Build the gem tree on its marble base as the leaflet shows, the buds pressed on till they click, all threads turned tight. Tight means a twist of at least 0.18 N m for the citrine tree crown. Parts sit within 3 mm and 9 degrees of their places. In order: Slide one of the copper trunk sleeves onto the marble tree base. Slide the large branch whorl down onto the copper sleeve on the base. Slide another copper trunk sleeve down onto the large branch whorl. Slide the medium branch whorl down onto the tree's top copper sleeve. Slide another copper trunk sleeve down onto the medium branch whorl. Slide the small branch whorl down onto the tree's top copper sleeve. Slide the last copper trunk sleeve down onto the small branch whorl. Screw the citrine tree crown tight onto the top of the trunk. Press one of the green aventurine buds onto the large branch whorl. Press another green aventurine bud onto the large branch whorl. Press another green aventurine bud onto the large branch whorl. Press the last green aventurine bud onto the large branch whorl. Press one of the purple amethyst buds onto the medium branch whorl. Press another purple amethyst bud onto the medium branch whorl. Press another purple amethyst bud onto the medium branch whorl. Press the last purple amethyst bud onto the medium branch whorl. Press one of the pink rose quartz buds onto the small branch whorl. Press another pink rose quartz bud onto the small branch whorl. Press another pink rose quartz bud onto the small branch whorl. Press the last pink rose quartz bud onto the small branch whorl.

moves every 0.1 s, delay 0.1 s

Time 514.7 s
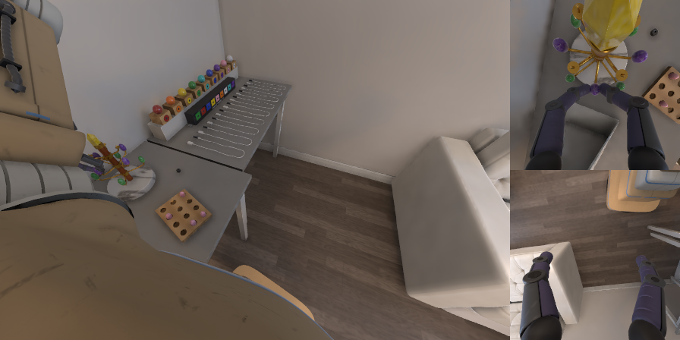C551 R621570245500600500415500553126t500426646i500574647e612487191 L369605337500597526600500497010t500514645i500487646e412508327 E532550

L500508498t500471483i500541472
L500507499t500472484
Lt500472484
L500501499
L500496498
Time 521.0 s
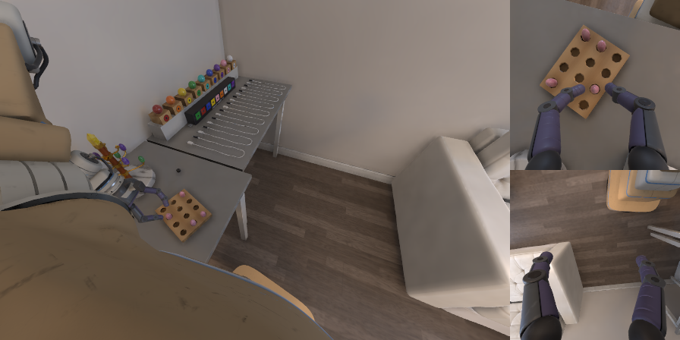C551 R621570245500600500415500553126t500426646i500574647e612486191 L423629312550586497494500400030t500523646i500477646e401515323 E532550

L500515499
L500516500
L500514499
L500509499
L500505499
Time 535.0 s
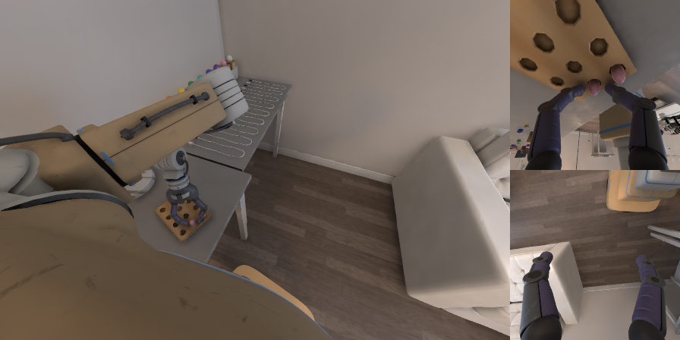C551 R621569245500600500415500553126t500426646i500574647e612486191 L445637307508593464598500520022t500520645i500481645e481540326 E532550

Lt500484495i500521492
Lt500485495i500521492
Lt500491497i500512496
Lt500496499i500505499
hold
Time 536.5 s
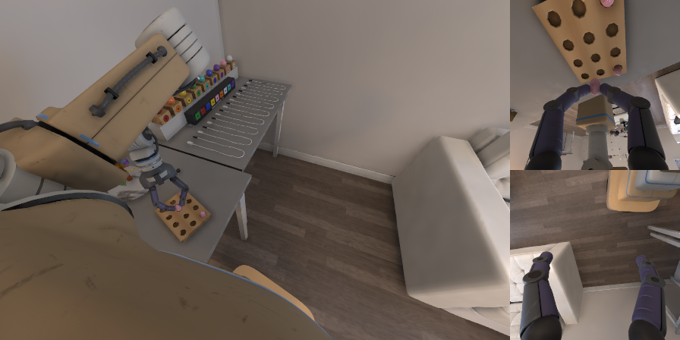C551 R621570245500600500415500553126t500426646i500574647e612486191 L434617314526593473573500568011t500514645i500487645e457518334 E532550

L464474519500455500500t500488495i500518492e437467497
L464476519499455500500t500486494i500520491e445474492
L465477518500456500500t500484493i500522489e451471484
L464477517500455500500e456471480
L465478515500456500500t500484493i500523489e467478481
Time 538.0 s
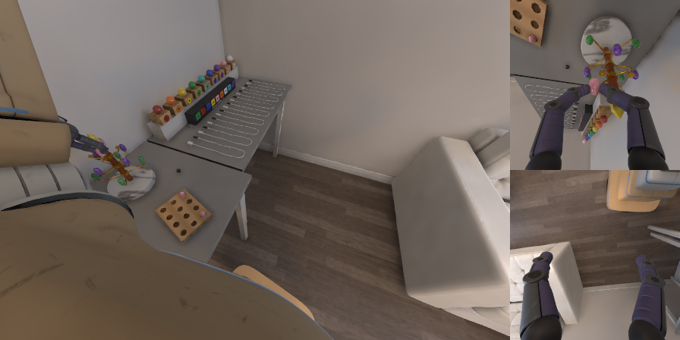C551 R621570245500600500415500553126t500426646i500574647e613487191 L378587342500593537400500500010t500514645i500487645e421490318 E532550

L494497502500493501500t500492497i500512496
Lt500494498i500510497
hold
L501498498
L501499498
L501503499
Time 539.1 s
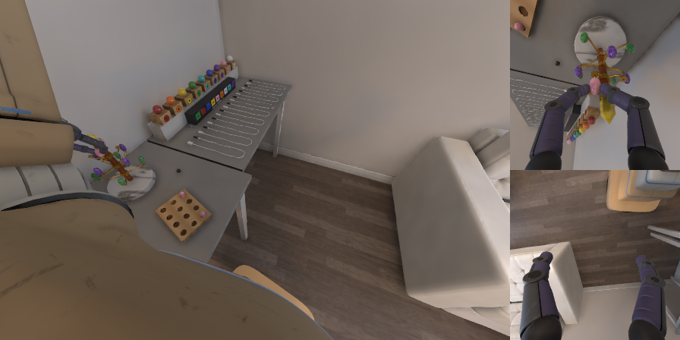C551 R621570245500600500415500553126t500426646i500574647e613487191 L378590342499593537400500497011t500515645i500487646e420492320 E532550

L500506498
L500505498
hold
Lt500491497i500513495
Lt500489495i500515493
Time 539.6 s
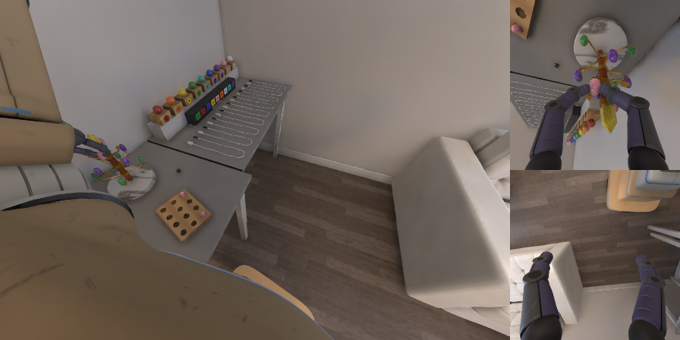C551 R621570245500600500415500553126t500426646i500574647e612487192 L377593342498593538400500497011t500514645i500487646e419493321 E532550

Lt500488495i500518492
L500502500t500483492i500524488
L500505500t500475486i500536478
L500508499t500472484i500539474
L499507499
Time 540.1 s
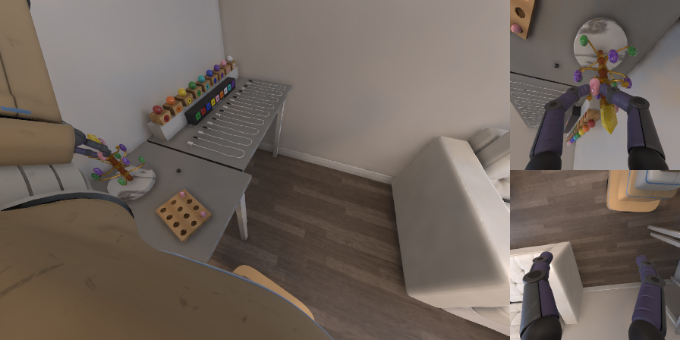C551 R621570245500600500415500553126t500426646i500574647e612487192 L377593343498593538400499497009t500513644i500487645e419494322 E532550

L499506499
L499501499
L499496499
L499495499
Lt500475486i500536477
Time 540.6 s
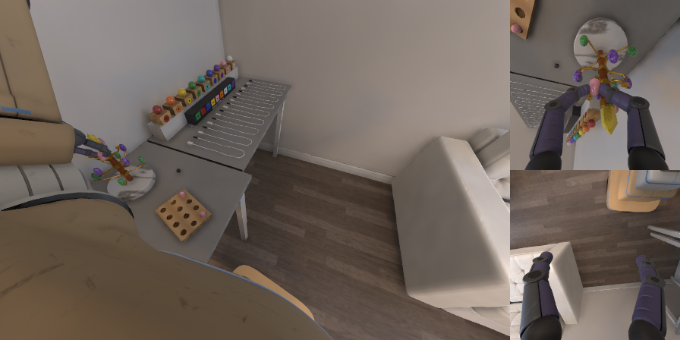C551 R621570245500600500415500553126t500426646i500574647e613487191 L378593342499593537400500497009t500513644i500487645e419493321 E532550

L500496499t500474486i500538476
Lt500473484i500539474
Lt500479489i500531482
Lt500492497i500512496
Lt500501500i500499500
Lt500503500i500497500
Lt500505499i500496499
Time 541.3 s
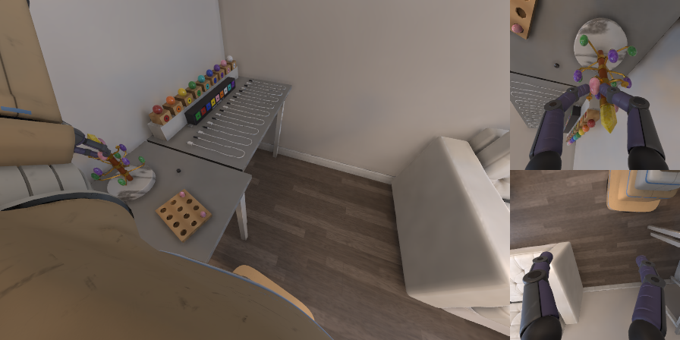C551 R621570245500600500415500553126t500426646i500574647e613487191 L377592342498593537400500497015t500515645i500484646e419493321 E532550

L500498499t500508500i500493500
Lt500507501
hold
Li500498501
hold
hold
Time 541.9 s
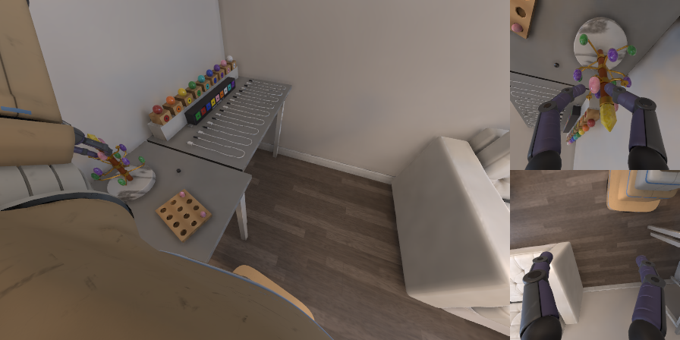C551 R621570245500600500415500553126t500426646i500574647e613487191 L377592342498593537400500497029t500523646i500477647e420493321 E532550

hold
hold
L501498498
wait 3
L500495498
L502490498500501499500e503493495
L506482497498505499500e509489493
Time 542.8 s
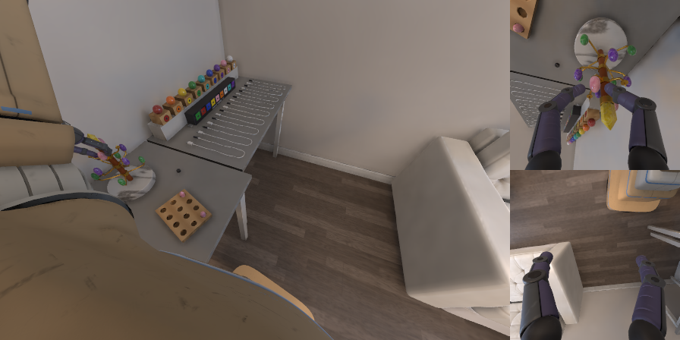C551 R621570245500600500415500553126t500426646i500574647e613486191 L378589342500593537400500498029t500523646i500477647e420491320 E532550

L512478495496511500500e515488494
L522482495494519501500
L531491495493527501500
L538506495492534502500
L541521496492538503500
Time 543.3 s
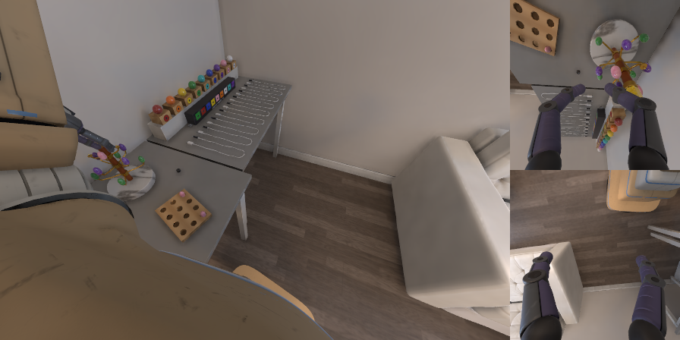C551 R621570245500600500415500553126t500426646i500574647e612486191 L391585340509596525407500537029t500523646i500477647e430489320 E532550

L542531496492540504500
L541536497494540505500
L539539496495539506500
L537540495496537507500
L536541494497535506500
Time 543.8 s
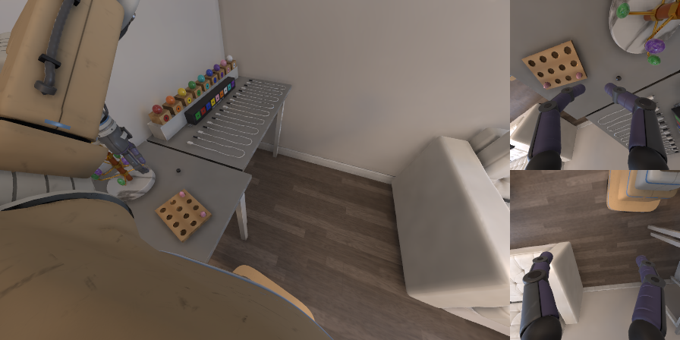C551 R621570245500600500415500553126t500426646i500574647e612486191 L415608337508600504462500592029t500523646i500477647e450504331 E532550

L534542494498533506500
L530539494499528506500e539533501
L525533494500522505500
L517522495500514503500
L510513496500509501500
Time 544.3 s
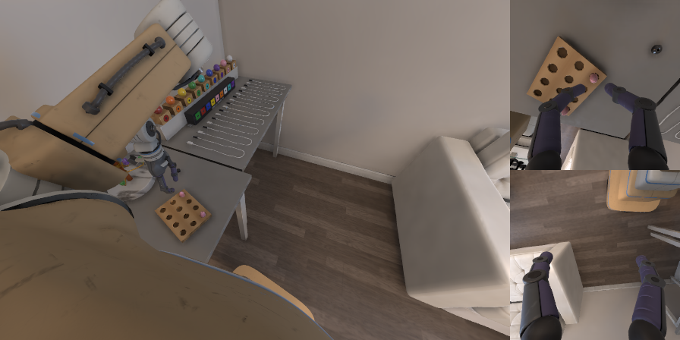C551 R621570245500600500415500553126t500426646i500574647e612486191 L428626334500600500503500600029t500523646i500477647e468521331 E532550

L504506498
L501501499501501500500
hold
hold
L499499500
hold
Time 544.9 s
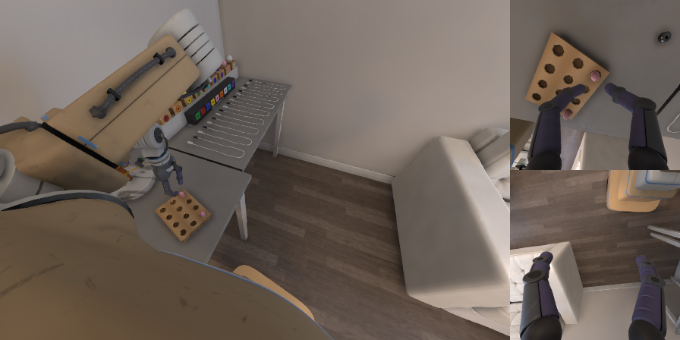C551 R621570245500600500415500553126t500426646i500574647e612486191 L429627334500600500506500600029t500523646i500477647e470522331 E532550

L499501499
L499504499
L499509499
L498514499
L499516499
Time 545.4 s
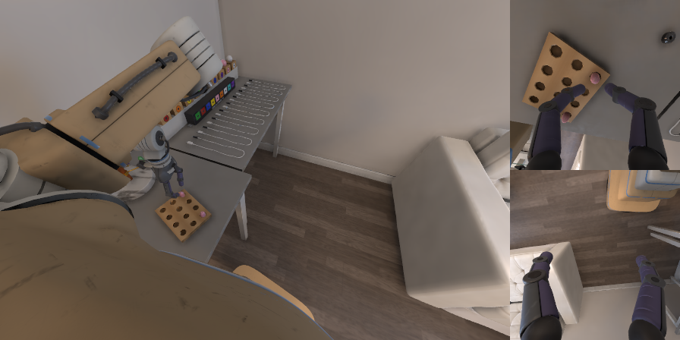C551 R621570245500600500415500553126t500426646i500574647e612486191 L429632334500600500506500600029t500523646i500477647e469526332 E532550

L499516500
L499512499
L499508499
L500504499
hold
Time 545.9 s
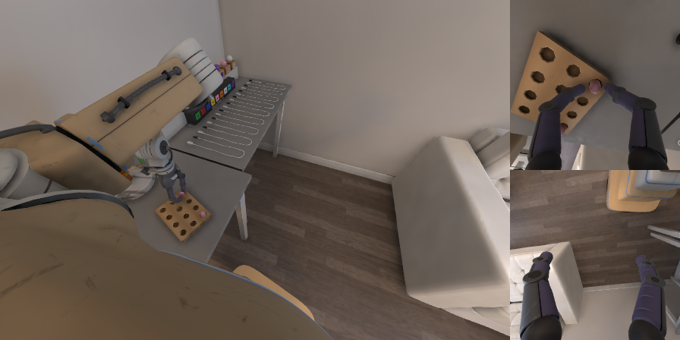C551 R621570245500600500415500553126t500426646i500574647e612486191 L429638334500600500506500600029t500523646i500478646e469532333 E532550

hold
Lt500496500i500505500
hold
hold
Lt500496500i500505500
Li500504500
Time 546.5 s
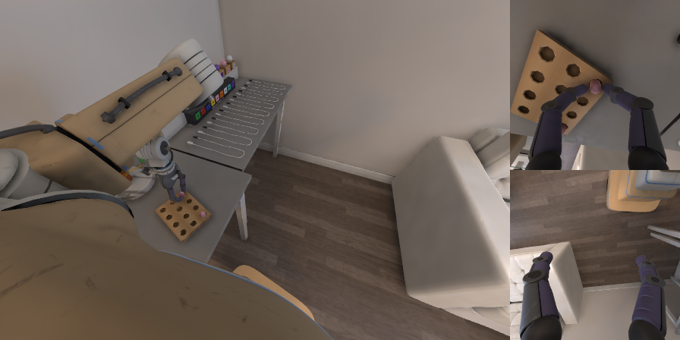C551 R621570245500600500415500553126t500426646i500574647e612486191 L429638334500600500506500600020t500519646i500482646e469532333 E532550

Lt500496500i500504500
Lt500496500i500505500
Lt500501500
Lt500498499i500505498
Lt500490496i500514494
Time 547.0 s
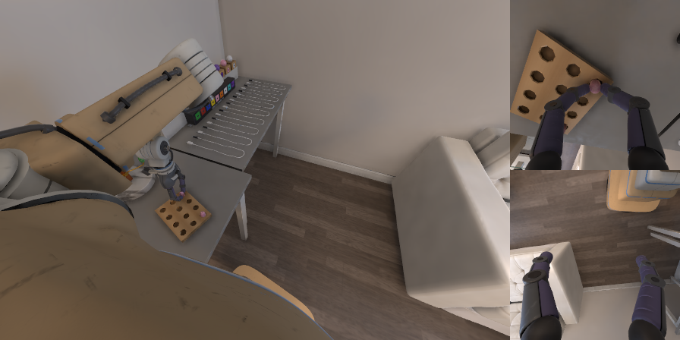C551 R621570245500600500415500553126t500426646i500574647e612486191 L429637334500600500506500600014t500517646i500486647e469532333 E532550

Lt500483493i500522489
Lt500482492i500524488
Lt500485494i500521490
Lt500491497i500514495
Lt500493498i500511496
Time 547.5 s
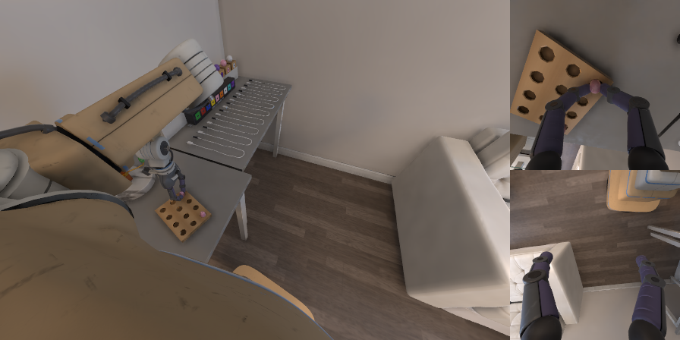C551 R621570245500600500415500553126t500426646i500574647e612486191 L429638334500600500506500600011t500514645i500487646e469532333 E532550

hold
Lt500492497
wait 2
L499500500
hold
Lt500491497i500513495
Lt500490496i500515494
Lt500488495i500518492
L499499499t500485493i500522489
L499496499t500484492i500524488
L498491500t500485494i500522490
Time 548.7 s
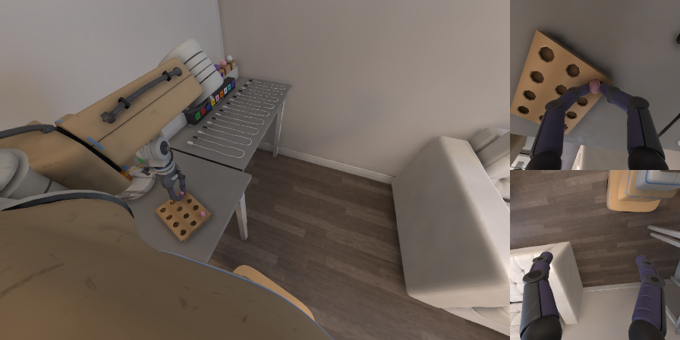C551 R621570245500600500415500553126t500426646i500574647e612486191 L429637334500600500506500600010t500514645i500487646e469532333 E532550

L497482500t500491496i500514494
L496474500t500493498i500511496
L492464502500499500500t500493497
L486458503499498500500e491464496
L481454504499498500500t500491496i500512495
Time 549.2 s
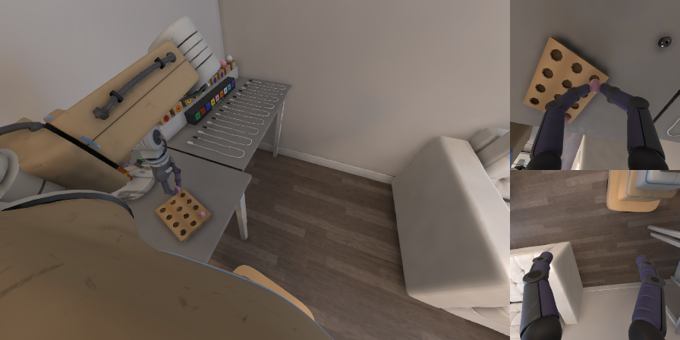C551 R621570245500600500415500553126t500426646i500574647e612486191 L426624335500600500505500600011t500515646i500487646e467518331 E532550

L476453504500498500500t500490496i500515494
L472453502500497500500t500488495i500518492
L468455499500497500500t500486494i500520491
L464458496500498500500t500484493i500523489
L461460494499498500500t500483492i500525487
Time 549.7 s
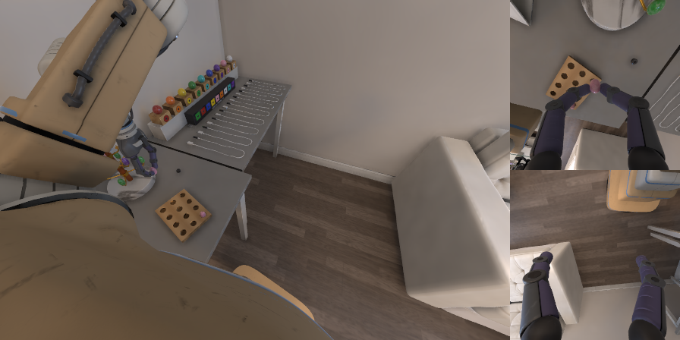C551 R621570245500600500415500553126t500426646i500574647e612487191 L412600337500600501500499600010t500514645i500487646e456501328 E532550

L459464493499497500500
L456468493500496500500
L454475493500494500500
L450480493500493501500e459490492
L449486493500493501500e456494491
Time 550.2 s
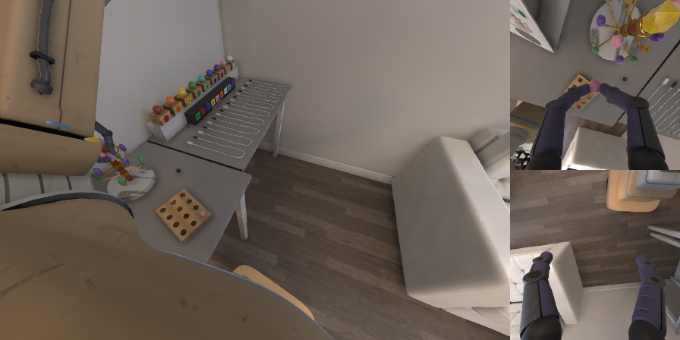C551 R621570245500600500415500553126t500426646i500574647e612487191 L388583333501600500492500600010t500514645i500487646e436492324 E532550

L451491496500493500500e457499491
L457497505500494501500t500486494i500521490e460504492
L466503515500495501500t500484492i500524488
L479508524500496501500i500525487
L488511528
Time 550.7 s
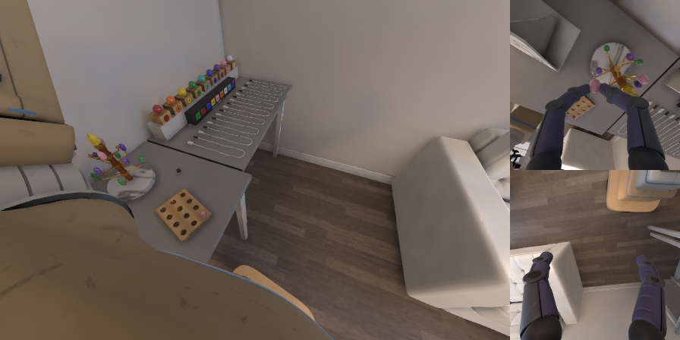C551 R621570245500600500415500553126t500426646i500574647e613486191 L366582337501600499481501598010t500514645i500487646e415495320 E532550

L495510523501499501500
L498506515
L500502506t500486494i500521490
L501499501t500492497i500514495
L501498499t500494498i500511496
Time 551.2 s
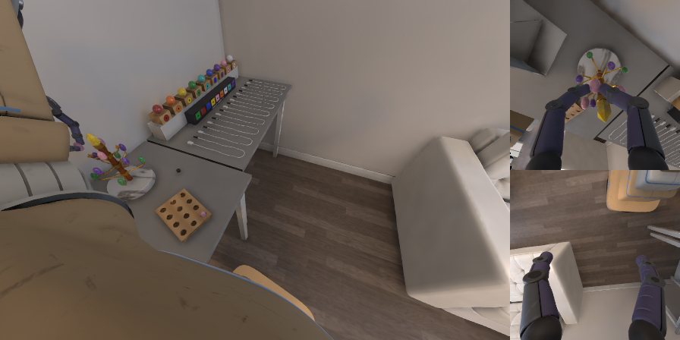C551 R621570245500600500415500553126t500426646i500574647e613486191 L364586346500600500479500598010t500514645i500487646e412498321 E532550

hold
Lt500493497
hold
hold
L501497498
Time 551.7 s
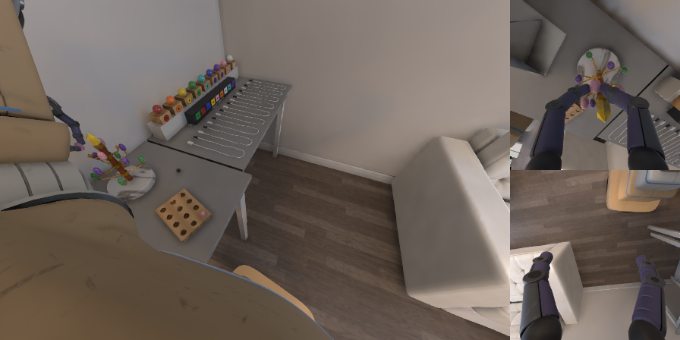C551 R621570245500600500415500553126t500426646i500574647e613486191 L364586346500600500479500598011t500514646i500487646e412498321 E532550

hold
hold
hold
L502503498
L504508498
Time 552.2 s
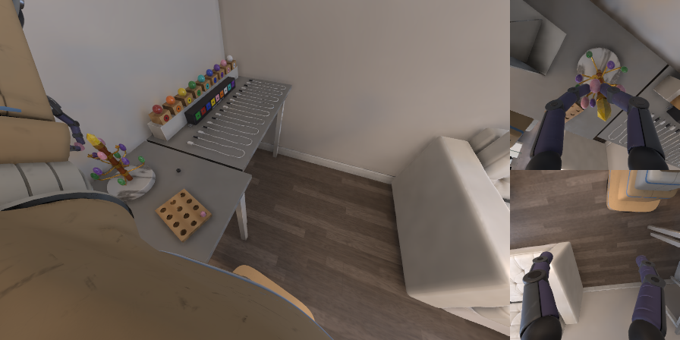C551 R621570245500600500415500553126t500426646i500574647e613486191 L364587346500600500479500598011t500514646i500487646e412498321 E532550

L503508498
L501507498
L500506499
L500506499
L501505498
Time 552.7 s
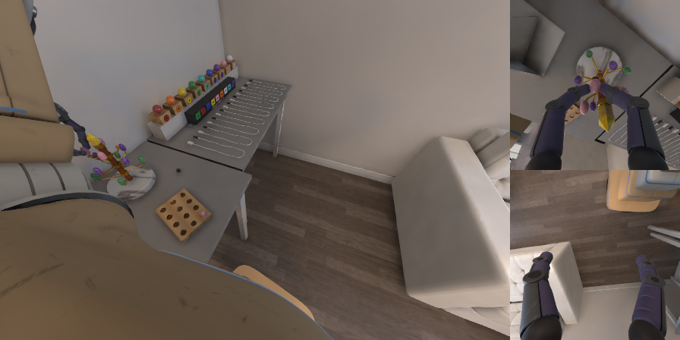C551 R621570245500600500415500553126t500426646i500574647e613486191 L365592346500600500479500598011t500514646i500487646e413501323 E532550

L501504498
hold
L500500499t500492497i500513495
Lt500490496i500515494
Lt500488495i500518492
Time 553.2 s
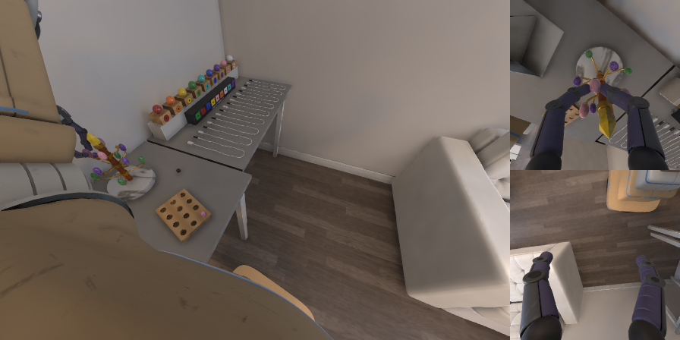C551 R621570245500600500415500553126t500426646i500574647e612486191 L365593346500600500479500598011t500514645i500487646e412502324 E532550

Lt500484493i500524488
L500504498t500475487i500535478
L500508498t500471483i500540473
L500507498i500540473
hold
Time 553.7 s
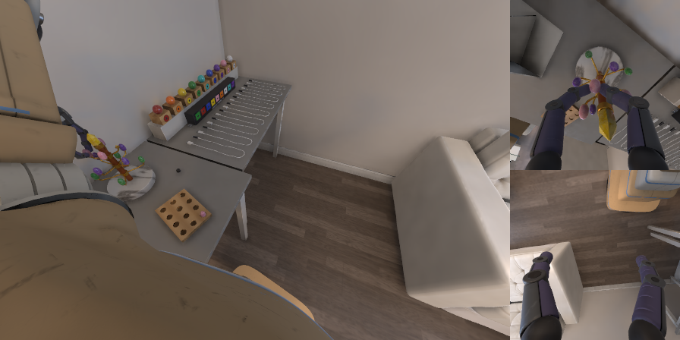C551 R621570245500600500415500553126t500426646i500574647e612487192 L364593346499600500480500598008t500513644i500488645e412502324 E532550

L500500498
L500495498
L500495498
Lt500477488i500534479
Li500534480
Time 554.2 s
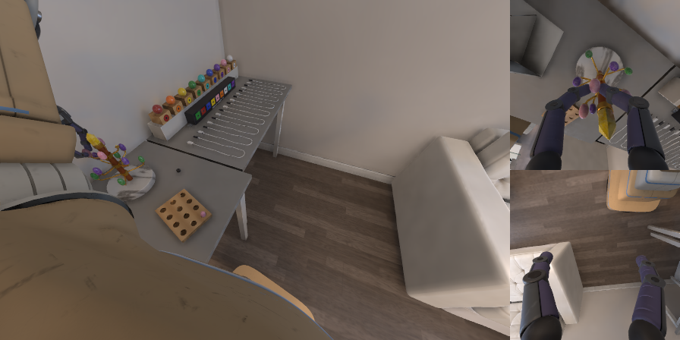C551 R621569245500600500415500553126t500426646i500574647e613486191 L365593346500600500479500598009t500513645i500488645e413501323 E532550

Lt500475486i500537476
Lt500479489i500531482
Lt500493497i500511496
Lt500501500i500499500
Lt500503500i500497500
Lt500504500i500495500
Lt500508500i500491500
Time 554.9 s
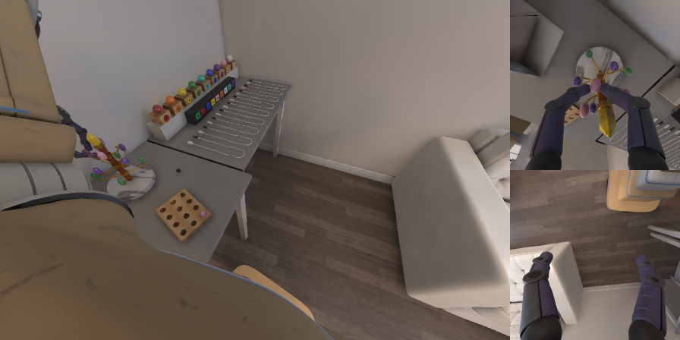C551 R621570245500600500415500553126t500426646i500574647e613487191 L365592346500600500479500598014t500517645i500486646e413501323 E532550

hold
hold
Lt500501501
hold
hold
L500494498
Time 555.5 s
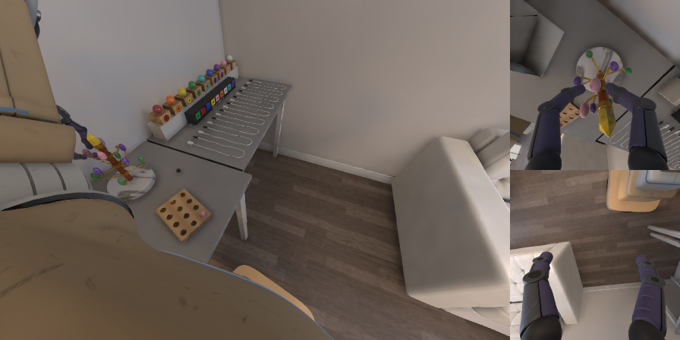C551 R621570245500600500415500553126t500426646i500574647e613486191 L365592346500600500479500598030t500524646i500477646e413501323 E532550

L500489497
L501480493500501499500
L502472488500502498500i500500501
L504467481501504497500
L508469477501506496500
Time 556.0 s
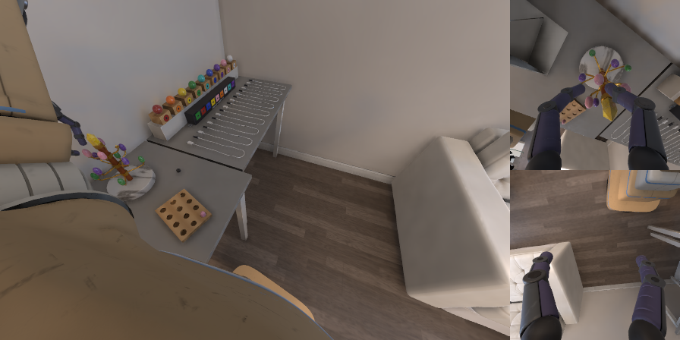C551 R621570245500600500415500553126t500426646i500574647e613486191 L365583342502600500481500598030t500523646i500477647e414495319 E532550

L517479477501509495500
L526495480500513495500
L535511484499515495500
L541522487499517495500
L545527487499518495500
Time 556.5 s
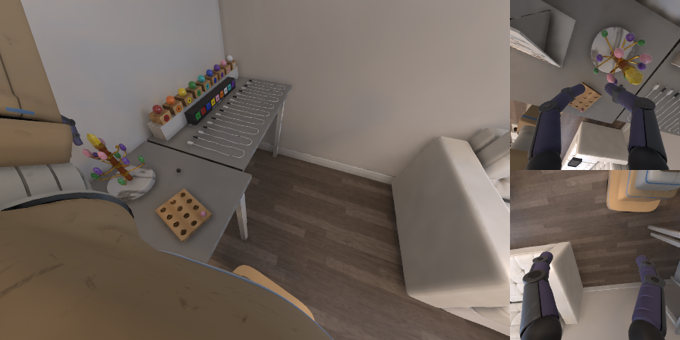C551 R621570245500600500415500553126t500426646i500574647e613486191 L381582332511599499507500600030t500523646i500477647e424493322 E532550

L545528488499518496500e530513516
L545529488499518496500
L546529488499518495500
L546528489498517495500
L546528491498515495500
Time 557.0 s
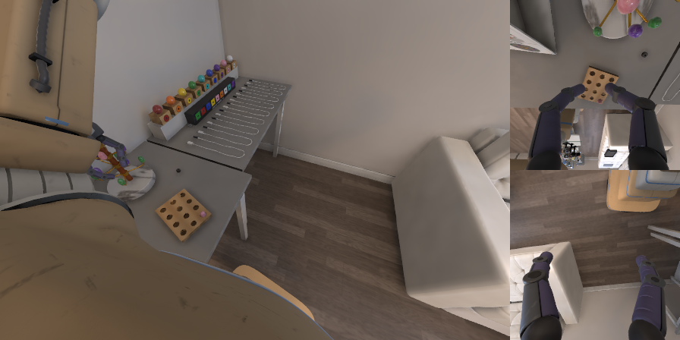C551 R621570245500600500415500553126t500426646i500574647e612486191 L404597326517598493537500593030t500523646i500477647e441502330 E532550

L545527493498513495500
L546528493498512495500
L545528494497512495500
L546528493497513495500
L545527491497517495500
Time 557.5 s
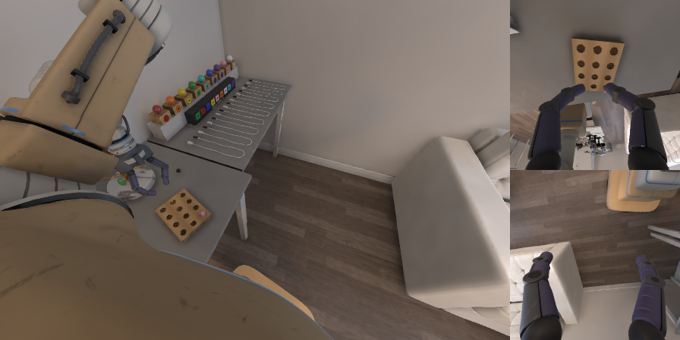C551 R621570245500600500415500553126t500426646i500574647e612486191 L431614322523596482561500579030t500523646i500477647e457514333 E532550

L544526489497521496500
L540523487497523496500
L534518487497523497500e532514489
L524512489498518498500e526509489
L515508492499512499500e516506492
